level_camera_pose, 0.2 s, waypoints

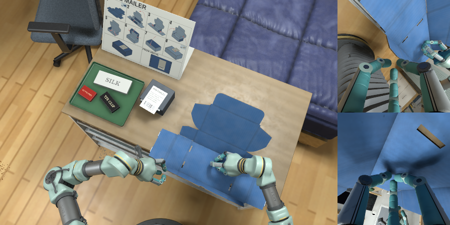R 200 1294 233, -55 81 21, -40 -3 -92, 8, tips 0 -14 146, 7 6 144, -12 6 147. L -30 1227 181, 57 82 0, 52 -36 77, 14, tips 0 16 145, 12 -7 145, -13 -7 145. Base. Camera 2052, 0 94 34, 100 0 0
R550824308445581521460497408008t500500500i500500500m500500500 L493807295557582500552464577014t500500500i500500500m500500500 B500500500

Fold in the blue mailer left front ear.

R550825308445581521460497408016i512502505 L488817294570571497551453572000t500490496i488507493m512507494
